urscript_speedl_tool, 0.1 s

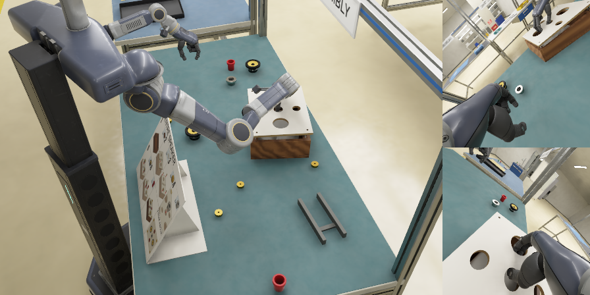R 162 1073 1351, 0 99 13, 0 -13 99, 27, tips 14 25 124, 24 67 125, 6 68 125, -10 43 56, -22 42 51. L -187 1024 1642, 0 100 0, -100 0 -2, 22, tips 15 -21 124, 15 -72 125, 7 -44 74, -10 -40 66, -22 -40 59. Base. Camera 2012, -4 69 72, 100 5 0

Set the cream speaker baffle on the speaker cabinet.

speedl(in_tool([0.000, -0.003, 0.012, 0.00, 0.00, 0.00]), a=5) # right
rq_move(223) # right
set_thumb([0.000, 0.000, 0.000]) # right
set_index([0.000, 0.000, 0.000]) # right
set_middle([0.000, 0.000, 0.000]) # right
set_ring([0.000, 0.000, 0.000]) # right
set_little([0.000, 0.000, 0.000]) # right
speedl(in_tool([0.000, 0.000, 0.000, 0.00, 0.00, 0.00]), a=5) # left
rq_move(198) # left
set_thumb([0.000, 0.000, 0.000]) # left
set_index([0.000, 0.000, 0.000]) # left
set_middle([0.000, 0.000, 0.000]) # left
set_ring([0.000, 0.000, 0.000]) # left
set_little([0.000, 0.000, 0.000]) # left
set_base([0.000, 0.000, 0.00])
